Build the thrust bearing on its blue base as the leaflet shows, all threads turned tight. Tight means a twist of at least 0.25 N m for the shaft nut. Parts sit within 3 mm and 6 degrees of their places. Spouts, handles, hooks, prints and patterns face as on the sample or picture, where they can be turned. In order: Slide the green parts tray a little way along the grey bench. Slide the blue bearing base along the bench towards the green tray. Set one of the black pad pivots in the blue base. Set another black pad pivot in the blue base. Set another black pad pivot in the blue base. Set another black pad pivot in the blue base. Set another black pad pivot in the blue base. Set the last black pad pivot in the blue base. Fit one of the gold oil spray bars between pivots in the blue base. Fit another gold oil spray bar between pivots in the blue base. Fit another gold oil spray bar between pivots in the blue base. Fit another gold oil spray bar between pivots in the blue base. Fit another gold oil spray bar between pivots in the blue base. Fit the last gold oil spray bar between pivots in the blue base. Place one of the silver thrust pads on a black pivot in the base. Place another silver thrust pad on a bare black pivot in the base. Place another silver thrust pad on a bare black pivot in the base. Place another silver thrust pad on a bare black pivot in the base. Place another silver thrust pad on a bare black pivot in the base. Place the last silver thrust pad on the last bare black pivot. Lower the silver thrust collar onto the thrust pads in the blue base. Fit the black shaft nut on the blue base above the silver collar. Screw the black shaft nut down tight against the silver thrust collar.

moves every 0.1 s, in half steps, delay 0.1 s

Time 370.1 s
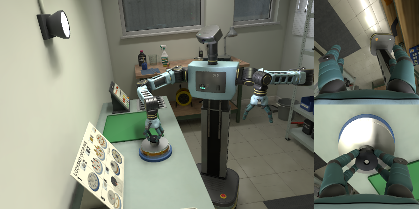C523 R485668527500600500410500543030t519477630i519524630m481525631r481475631e472615602 L627641515500600500409500543112t519566631i519434631m481434631r481566631e697599543

R503498502500632500500
R503498502500630500500
R503498502499630502500m500477492
R503498502499630502500
R503498502499632502500
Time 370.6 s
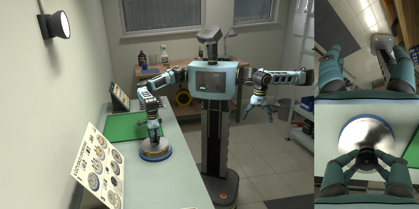C523 R485668527500600500486500599030t519477630i519524630m481525631r481475630e472617602 L627641515500600500409500543112t519566631i519434631m481434631r481566631e697599543

R503498502500632500500
R502498501500630500500
R502498501500630500500
R503498499500630500500
R503498499500632500500
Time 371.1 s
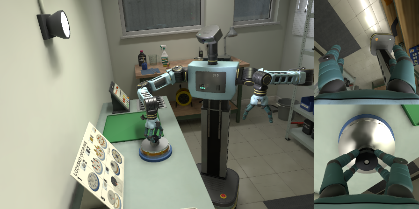C523 R485668527500600500574500567030t519477630i519524630m481525631r481475630e473618602 L627641515500600500409500543112t519566631i519434631m481434631r481566631e697599543

R503498499500630500500
R503498499500630500500
R503498499502630501500e502502497
R503498499502632501500
R503498499502632501500
